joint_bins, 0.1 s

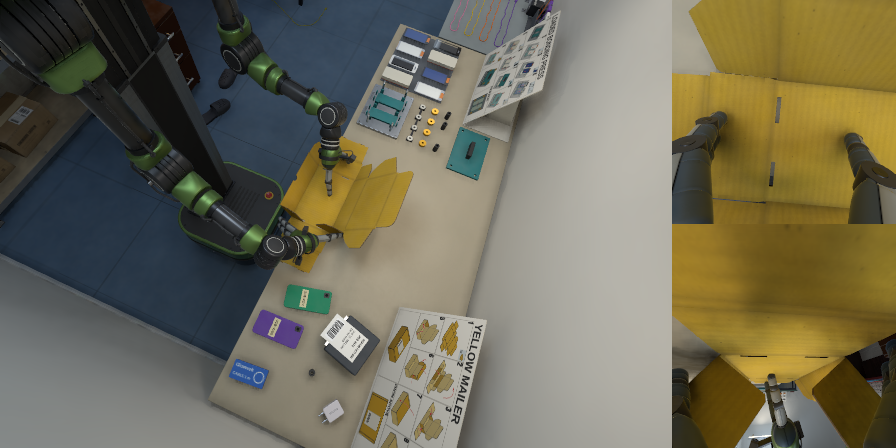R joints 12 7 72 59 -61 150, 526 -142 863, -11 69 -72, -98 -20 -4, 126, tips 0 -103 127, 12 102 129, -12 102 129. L joints -11 2 88 37 -70 89, 532 76 867, 29 2 -96, 0 -100 -2, 126, tips 0 76 145, 12 -69 148, -12 -77 145. Torso joints 748. Base. Camera 680 -490 1887, -7 36 -93, 92 39 8

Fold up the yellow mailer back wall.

126 124 132 127 134 133 255 128 128 128 128 128 128 128 128 128 128 128 128 128 128 128 234 128 128 128 128 128 128 128 128 128 128 128 128 128
